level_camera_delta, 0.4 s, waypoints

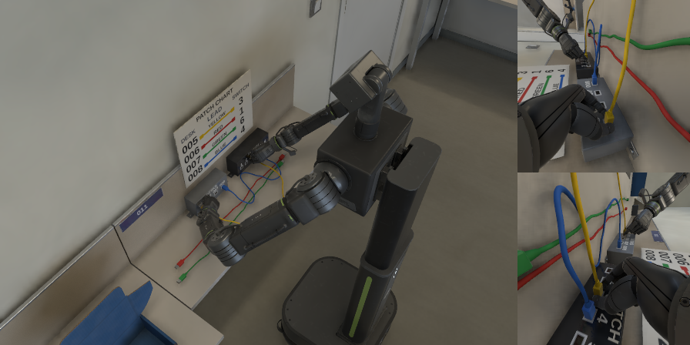R -55 1512 1346, -59 67 45, -60 1 -80, 6, tips 14 27 104, 14 53 105, 5 38 53, -9 36 47, -19 35 43. L -245 1513 1088, -58 69 44, -56 5 -83, 6, tips 12 -28 104, 13 -54 106, 6 -38 52, -9 -37 47, -18 -35 43. Base. Camera 1554, -2 77 64, 100 2 0

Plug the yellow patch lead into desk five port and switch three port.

R500500500500500500511t499491501i499506500m500498506r500499504l501498505 L500500500500500500511t500508500i499495499m500501505r500502505l501502505 B500500500
